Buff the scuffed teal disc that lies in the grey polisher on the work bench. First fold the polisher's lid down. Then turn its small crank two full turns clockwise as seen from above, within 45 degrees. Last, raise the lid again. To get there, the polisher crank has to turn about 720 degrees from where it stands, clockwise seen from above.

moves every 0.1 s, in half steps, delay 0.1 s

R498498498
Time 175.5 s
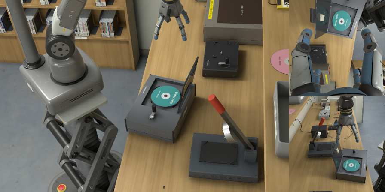C545 R505753584501600500442501582126t500427623i572500623m500572623r428500623e437688575

Ri502500499r498500499
Ri509500496r491500496
Ri512500494r488500494
Ri520500488r480500488
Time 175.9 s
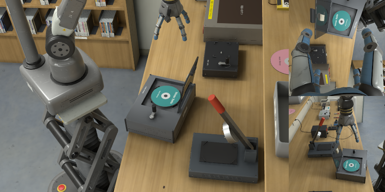C545 R505753584501600500442501582126t500427623i577500622m500572623r423500622e437688575

hold
Ri513500490r487500490
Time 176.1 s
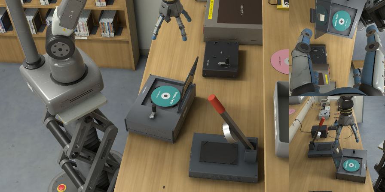C545 R505753584501600500442501582126t500427623i587500616m500572623r413500616e437688575

Ri506500495r494500495
hold
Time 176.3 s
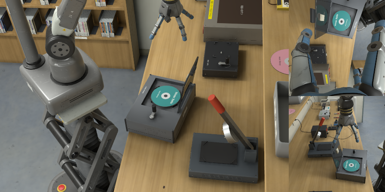C545 R505753584501600500442501582126t500427623i594500611m500572623r406500611e437688575

Ri503500497r497500497
R498504498i501500498r499500498
R498518498e500518500
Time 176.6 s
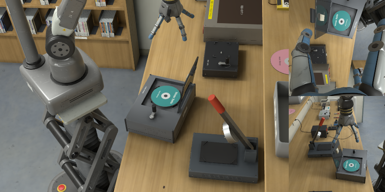C545 R505753584501600500442501582126t500427623i595500609m500572623r405500609e437688575

R498534498i502500498r498500498e500536500
R498546500i502500498r498500498e500548500
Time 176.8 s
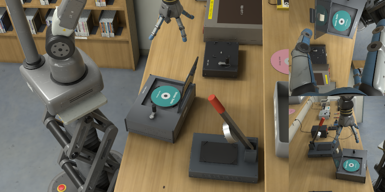C545 R505756584501600500442501582126t500427623i593500611m500572623r407500611e437691575

R498542500i502500498r498500498e500546500
R498534498i502500498r498500498e498542500
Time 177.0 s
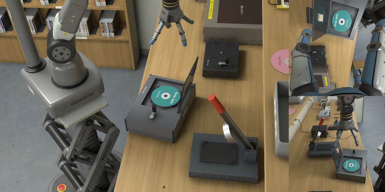C545 R505762584501600500442501582126t500427623i594500611m500572623r406500611e437696575

R498518498i502500498r498500498e498532500
Ri502500498r498500498
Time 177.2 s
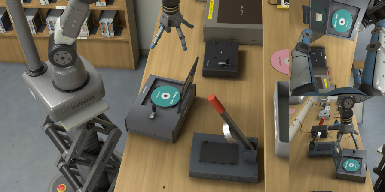C545 R505766584501600500442501582126t500427623i593500612m500572623r407500612e437700575

hold
Ri502500498r498500498
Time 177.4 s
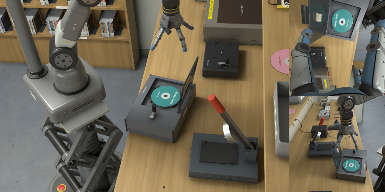C545 R505765584501600500442501582126t500427623i592500612m500572623r408500612e437701575

Ri502500498r498500498
Ri502500498r498500498
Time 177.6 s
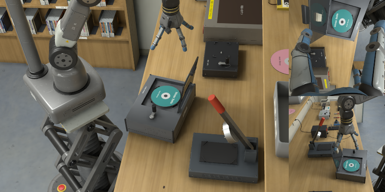C545 R505765584501600500442501582126t500427623i591500613m500572623r409500613e437700575

R501500494500504498500t500509500i505500495m500490500r495500495
R506500487501512496500t500512500m500488500
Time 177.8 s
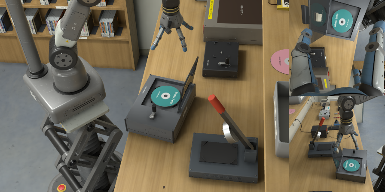C545 R505766584501600500443501582126t500429623i590500613m500571624r410500613e437700575

R510498478501522496500t500512500m500489500
R516498470501532494500t500509499m500490499
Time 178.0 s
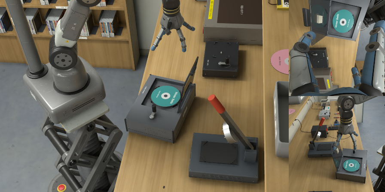C545 R506766581503600500450501586110t500438623i592500612m500561624r408500612e437700574

R519498465501536492500t500507500m500490500
R521500465501536492500t500505500m500489500
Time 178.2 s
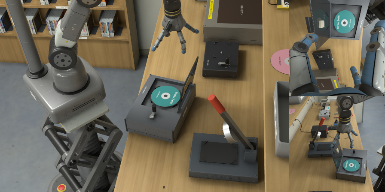C545 R508766578506600500462502592100t500443623i592500612m500556623r408500612e438701573

R521500465501536492500t500505500m500488500
R521500465499536492500t500506500m500489500
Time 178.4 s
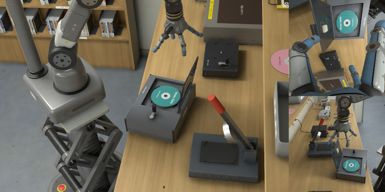C545 R511766574508600500475502597091t500446623i592500612m500550623r408500612e439701572

R518502467499536492500t500507500m500489500
R518504467501538492500t500508500m500488500
